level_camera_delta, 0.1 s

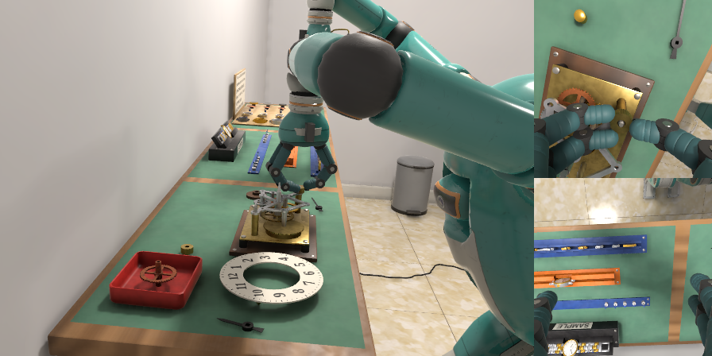R 124 142 1234, 0 100 0, -8 0 -100, 126, tips 0 -75 146, 12 74 147, -12 74 147. L 75 288 863, 1 100 1, 98 -1 19, 11, tips 0 14 128, 12 -15 132, -12 -11 130. Base. Camera 355, 1 30 96, 100 -5 0

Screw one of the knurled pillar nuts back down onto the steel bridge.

R500501501 L500501501500554501489t500497498i500507496m500502499 B500500500
